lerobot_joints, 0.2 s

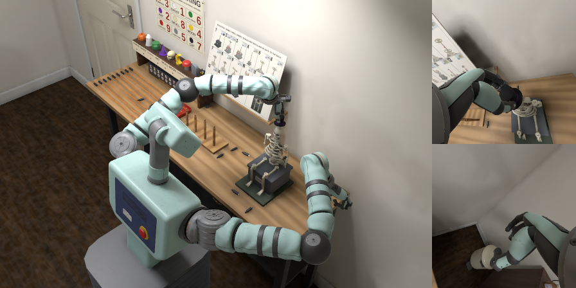R joints 85 88 -60 111 119 -135 153, 491 -402 265, 0 1 -100, 42 -91 -1, 28, tips 13 11 91, 13 66 92, 5 37 62. L joints 127 29 -92 56 127 -94 118, 624 -25 349, -5 -32 -94, -85 -48 21, 23, tips 13 -20 104, 21 -56 106, 6 -55 105. Torso joints 217. Base. Camera -435 -796 1409, 50 54 -68, 74 -68 1
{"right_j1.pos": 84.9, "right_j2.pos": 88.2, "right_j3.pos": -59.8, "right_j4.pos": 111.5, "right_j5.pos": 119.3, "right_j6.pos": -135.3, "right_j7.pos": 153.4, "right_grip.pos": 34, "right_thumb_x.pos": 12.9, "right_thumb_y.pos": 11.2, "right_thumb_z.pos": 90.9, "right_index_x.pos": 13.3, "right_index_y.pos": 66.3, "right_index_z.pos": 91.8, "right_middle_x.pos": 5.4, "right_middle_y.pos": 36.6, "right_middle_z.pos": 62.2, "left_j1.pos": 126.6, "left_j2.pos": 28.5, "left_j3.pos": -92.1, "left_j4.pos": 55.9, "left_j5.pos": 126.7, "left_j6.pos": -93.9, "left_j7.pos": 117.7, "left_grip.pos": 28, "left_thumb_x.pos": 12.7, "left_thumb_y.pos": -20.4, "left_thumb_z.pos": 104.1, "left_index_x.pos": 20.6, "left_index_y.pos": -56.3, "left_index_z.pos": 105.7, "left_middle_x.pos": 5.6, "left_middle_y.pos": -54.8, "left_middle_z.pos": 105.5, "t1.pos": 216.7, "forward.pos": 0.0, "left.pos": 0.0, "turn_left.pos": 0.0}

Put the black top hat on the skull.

{"right_j1.pos": 84.9, "right_j2.pos": 88.2, "right_j3.pos": -59.9, "right_j4.pos": 111.5, "right_j5.pos": 119.3, "right_j6.pos": -135.3, "right_j7.pos": 153.4, "right_grip.pos": 35, "right_thumb_x.pos": 12.8, "right_thumb_y.pos": 11.3, "right_thumb_z.pos": 90.9, "right_index_x.pos": 13.2, "right_index_y.pos": 66.4, "right_index_z.pos": 91.8, "right_middle_x.pos": 5.5, "right_middle_y.pos": 36.7, "right_middle_z.pos": 61.9, "left_j1.pos": 125.7, "left_j2.pos": 28.2, "left_j3.pos": -91.6, "left_j4.pos": 55.1, "left_j5.pos": 126.8, "left_j6.pos": -93.0, "left_j7.pos": 117.2, "left_grip.pos": 10, "left_thumb_x.pos": 14.4, "left_thumb_y.pos": -27.2, "left_thumb_z.pos": 102.1, "left_index_x.pos": 19.6, "left_index_y.pos": -51.3, "left_index_z.pos": 104.2, "left_middle_x.pos": 5.6, "left_middle_y.pos": -52.0, "left_middle_z.pos": 104.0, "t1.pos": 216.7, "forward.pos": 0.0, "left.pos": -0.2, "turn_left.pos": 0.0}
